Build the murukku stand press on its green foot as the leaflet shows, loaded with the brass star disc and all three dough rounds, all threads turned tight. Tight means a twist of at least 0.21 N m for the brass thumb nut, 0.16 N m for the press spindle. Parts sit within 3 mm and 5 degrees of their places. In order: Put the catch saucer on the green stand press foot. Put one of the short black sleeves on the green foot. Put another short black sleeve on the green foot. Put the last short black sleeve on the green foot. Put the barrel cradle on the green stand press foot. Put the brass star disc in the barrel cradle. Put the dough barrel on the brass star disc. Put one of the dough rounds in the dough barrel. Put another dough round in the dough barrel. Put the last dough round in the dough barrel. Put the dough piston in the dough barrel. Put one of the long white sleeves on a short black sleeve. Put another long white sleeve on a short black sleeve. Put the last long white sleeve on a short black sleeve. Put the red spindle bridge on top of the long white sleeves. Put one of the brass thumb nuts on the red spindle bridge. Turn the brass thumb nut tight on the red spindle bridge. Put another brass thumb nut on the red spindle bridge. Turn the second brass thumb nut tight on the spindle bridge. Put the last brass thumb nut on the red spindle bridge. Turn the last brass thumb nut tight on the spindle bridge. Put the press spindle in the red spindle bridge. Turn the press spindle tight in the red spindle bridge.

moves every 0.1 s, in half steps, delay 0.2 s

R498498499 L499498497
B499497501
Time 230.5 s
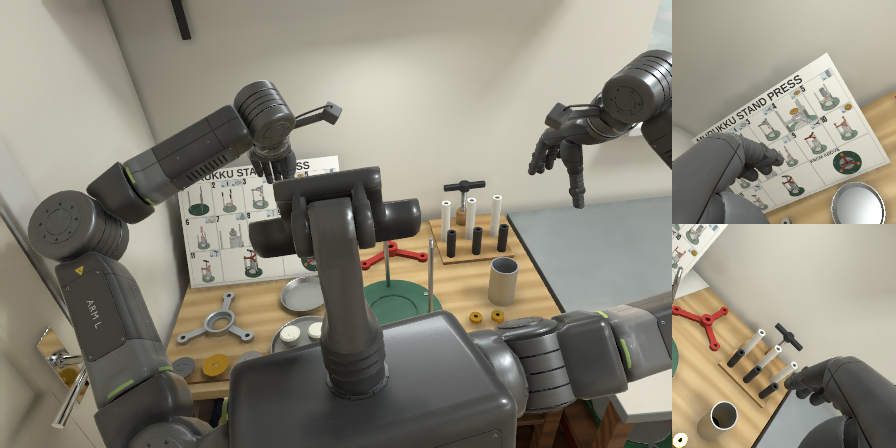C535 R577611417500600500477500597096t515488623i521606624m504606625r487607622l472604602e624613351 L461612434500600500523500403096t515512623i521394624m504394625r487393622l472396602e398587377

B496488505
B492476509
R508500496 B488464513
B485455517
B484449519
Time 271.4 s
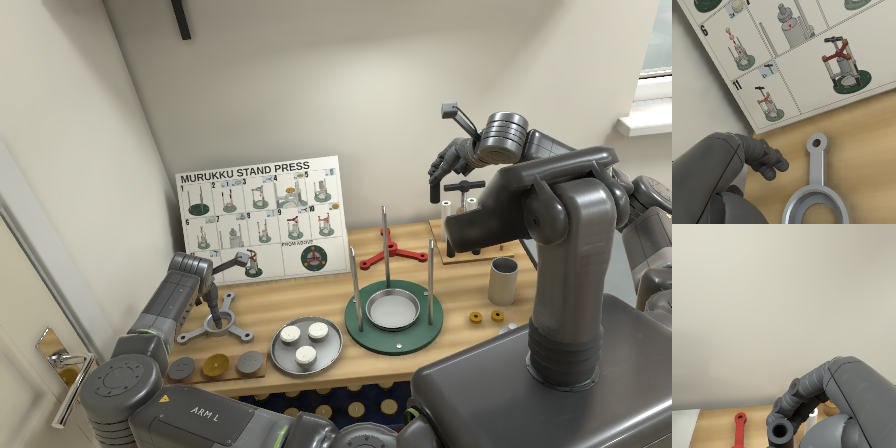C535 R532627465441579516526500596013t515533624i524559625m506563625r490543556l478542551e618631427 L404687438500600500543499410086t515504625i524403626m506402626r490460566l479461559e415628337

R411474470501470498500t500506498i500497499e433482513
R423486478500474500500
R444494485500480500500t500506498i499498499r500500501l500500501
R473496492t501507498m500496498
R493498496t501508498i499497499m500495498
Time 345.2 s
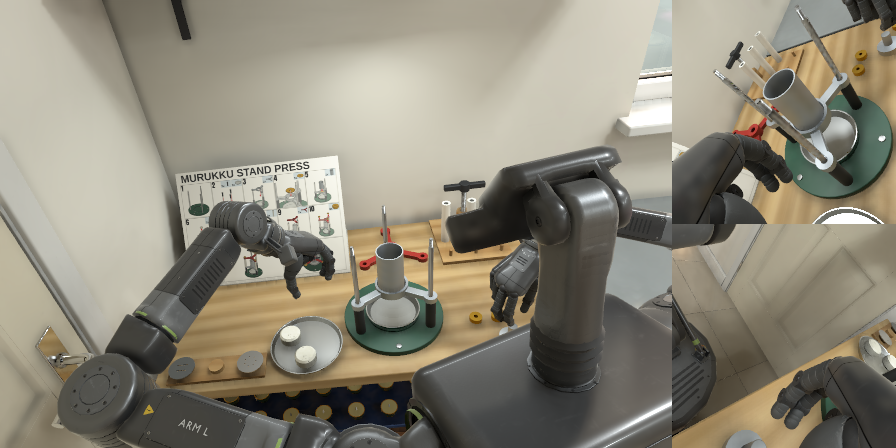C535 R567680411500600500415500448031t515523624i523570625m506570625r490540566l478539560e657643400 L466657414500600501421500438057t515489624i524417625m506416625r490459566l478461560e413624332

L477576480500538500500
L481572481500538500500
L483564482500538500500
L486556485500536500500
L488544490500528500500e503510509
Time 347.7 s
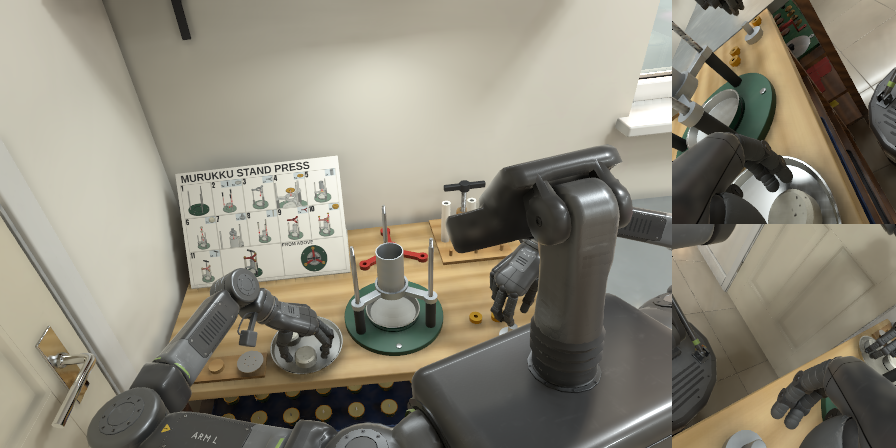C535 R567680411500600500415500448031t515523624i523570625m506570625r490540566l478539560e657643400 L459695407500600500401500484057t515489624i524417625m506416625r490459566l478461560e414641333

Lt500491500i500509500m500508500
Lt500488500i500512500m500512500
Lt500499500i500501500m500500501
Lt500496499i500501500m500501500r500500498l501500499
Lt501494499i499502500r500500497l501500497
Lt501493499i500504500m500504499r500500497
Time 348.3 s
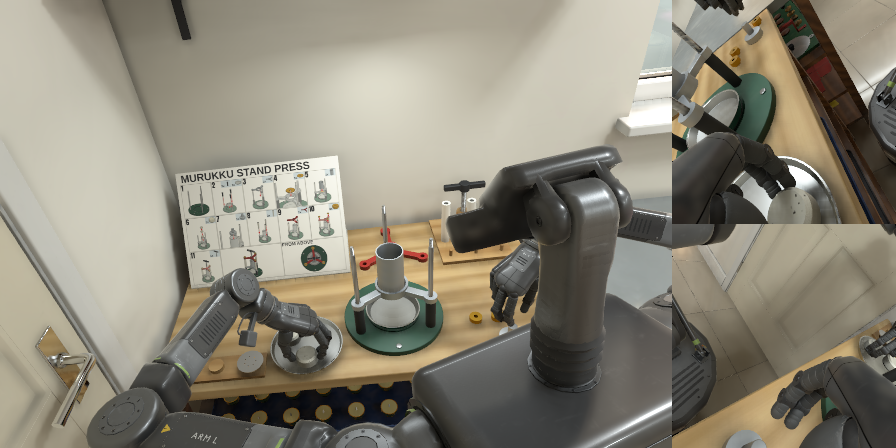C535 R567680411500600500415500448031t515523624i523570625m506570625r490540566l478539560e657643400 L459695407500600500401500484044t515482624i524424625m506422626r490459566l479461559e414641333

Lt501494499i500505499r500500497l501500497
Lt500494499m500503499r500500497
Lr500500497l500500498
Li499504500r500500497l500499498
Lm500502500l500499498
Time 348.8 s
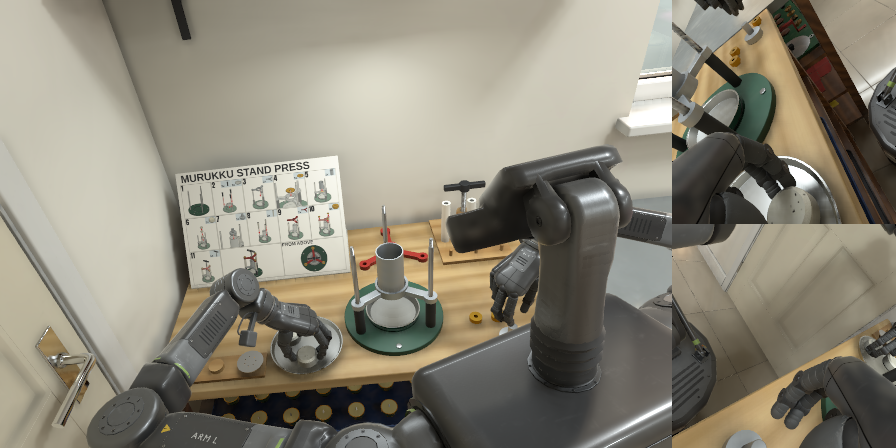C535 R567680411500600500415500448031t515523624i523570625m506570625r490540566l478539560e657643400 L459695407500600500401500484039t515480624i524426625m506425625r490460561l479461555e414641333

L501486498
L501468498t501494500m500503500r500499499l500499499
L504442499
L510418501e498464508
L518400502t500493499i500505499m500503499r500499499
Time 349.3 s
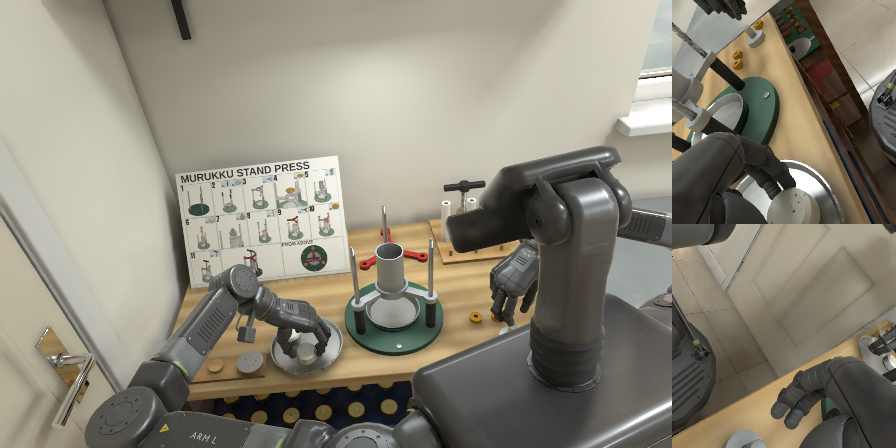C535 R566680411500600500415500448031t515523624i523570625m506570625r490540566l478539560e657643400 L459689407500600500401500484037t515479624i523426625m506426625r490459559l478459553e414639333

L527394502
L532394504
L536394505
L540396506e513454531
L542396507e516450534
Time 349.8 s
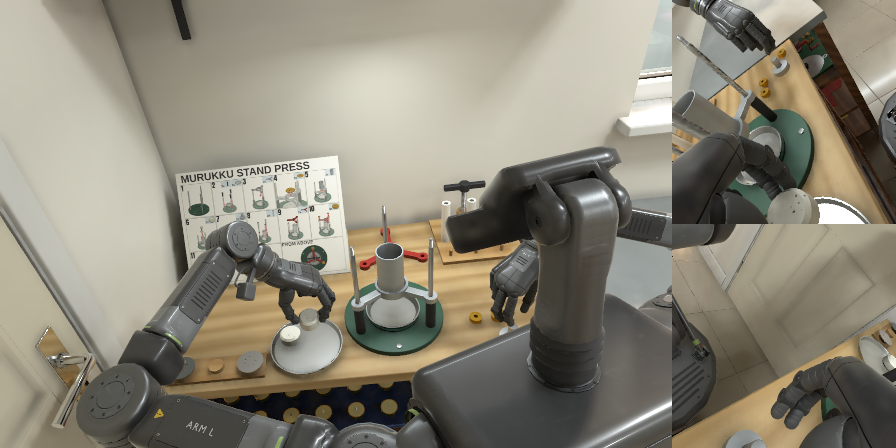C535 R567680411500600500415500448031t515523624i523570625m506570625r490540566l478539560e657643400 L466663408500600500401500484036t514478624i524427625m506427625r490458558l478459553e415629338

L545398510e522448538
L551402512
L557406518
L563416526
L568438536
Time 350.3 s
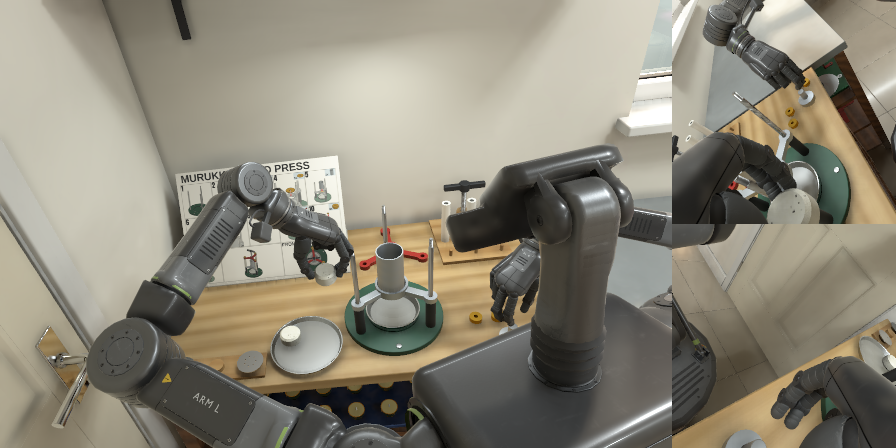C535 R567680411500600500415500448031t515523624i523570625m506570625r490540566l478539560e657642400 L478638412500600500401500484035t514478624i524428625m506427625r490458558l478459553e421616348

L576464547e552466560
L576498553
L573524561
L565548560
L555560557
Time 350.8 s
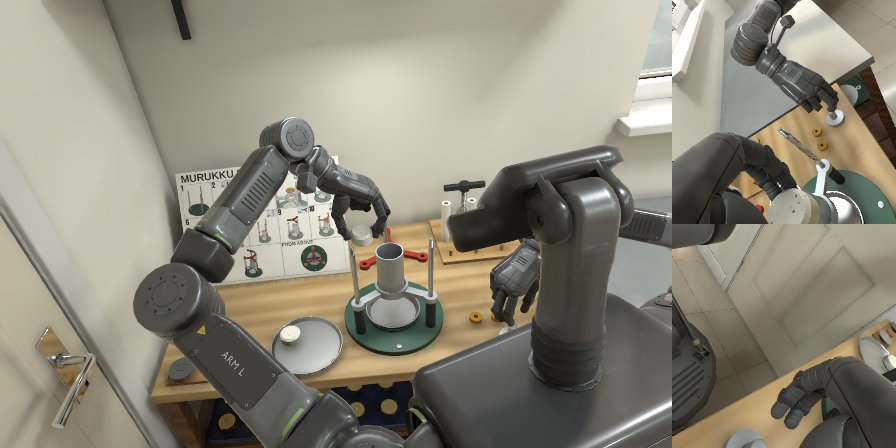C535 R567680411500600500415500448031t515523624i523570625m506570625r490540566l478539560e657643400 L499633427500600499401499484035t514478624i524428625m506427625r490458558l478459553e435610364

L541562542e532524533
L523556522t502493499m500502500
L506544506
L498536499
L497522497
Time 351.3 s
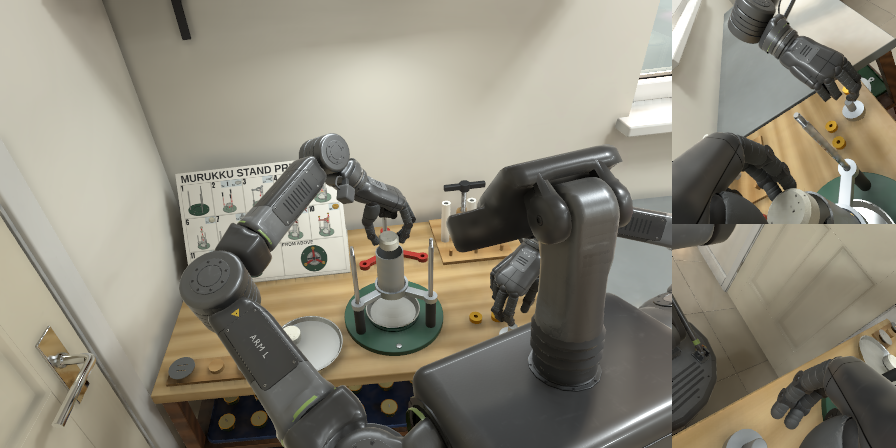C535 R567680411500600500415500448031t515523624i523570625m506570625r490540566l478539560e657643400 L507647434500600499401500484035t515478624i524428625m507427625r490458558l478459553e441616372

L499510497
hold
hold
hold
hold
hold
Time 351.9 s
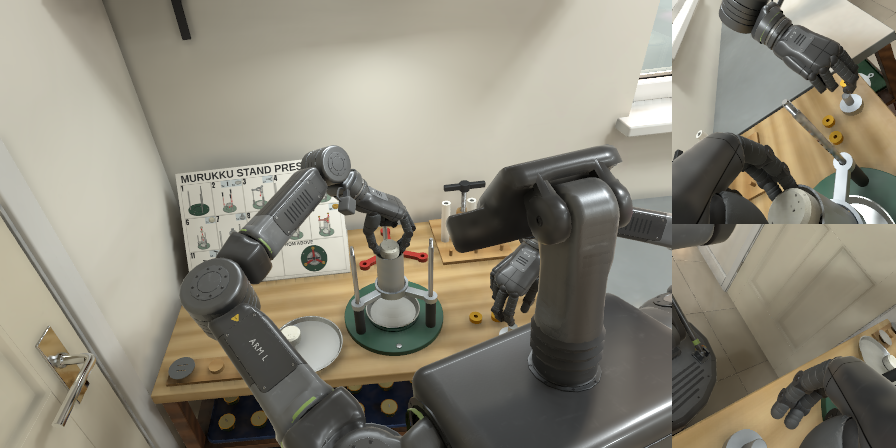C535 R567680411500600500415500448031t515523624i523570625m506570625r490540566l478539560e657643400 L507650435500600500401500484035t516477624i524428625m507427625r490458558l478459553e441618371

hold
L497496497
Lt500494499i500505500
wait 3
Lt500497500i500502500m500501500
Lt501500500i500499500m500499500
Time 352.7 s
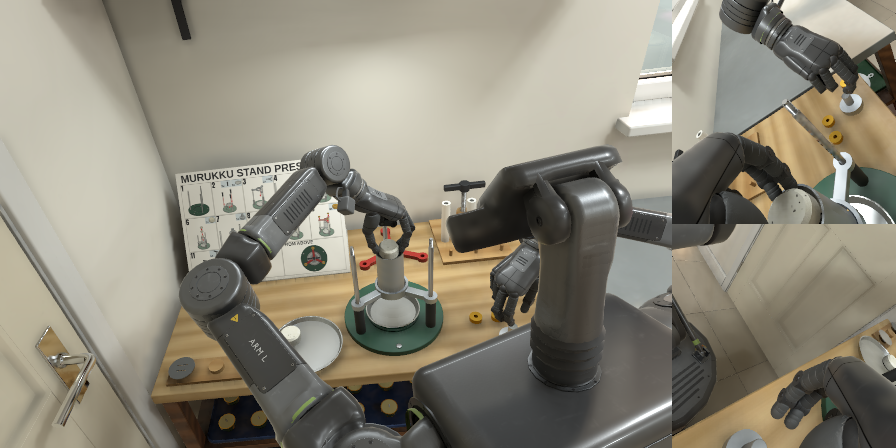C535 R567680411500600500415500448031t515523624i523570625m506570625r490540566l478539560e657643400 L506650434500600500401500484035t515478624i524428626m507427625r490458558l478459553e441618371

Lt500501500
Lt500502500i500498500m500498500
Lt500502500i500498500m500498500
Lt500503500i500497500m500497500
Lt500508500i500493500m500493500r500500502l500500502
Lm500495500
